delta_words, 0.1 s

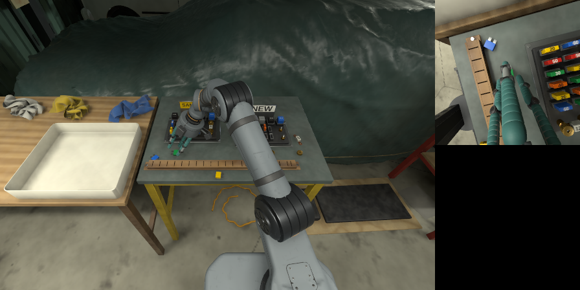R -187 714 609, -46 89 0, -43 -23 88, 44. Base. Head 0 49. Camera 755, 0 75 66, 100 0 0

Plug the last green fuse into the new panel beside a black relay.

R left 6 down 11 away 1 tipaway 0
